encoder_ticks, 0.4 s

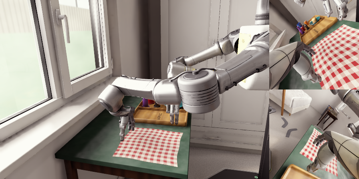R joints 64 20 -75 118 53 -62 22, 424 178 832, 0 -1 -100, 4 100 -1, 83, tips 11 2 134, 25 100 136, 6 101 135, -11 43 72. L joints 53 61 -57 87 112 -67 -67, 632 303 792, 0 0 -100, 5 100 0, 83, tips 11 -2 134, 26 -100 136, 7 -101 135, -11 -43 71. Torso joints 659. Base. Camera 358 1071 1242, 27 -92 -29, -96 -27 -5
2772,2273,1193,3391,2653,1338,2295,83,11,2,134,25,100,136,6,101,135,-11,43,72,2656,2746,1402,3042,3321,1289,1282,83,11,-2,134,26,-100,136,7,-101,135,-11,-43,71,659,0,0,2048

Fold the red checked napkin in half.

2795,2124,1175,3221,2631,1364,2289,83,10,2,134,25,100,136,6,100,135,-11,44,72,2656,2746,1402,3042,3321,1289,1283,82,11,-2,134,26,-100,136,7,-101,135,-11,-44,70,659,0,0,2048
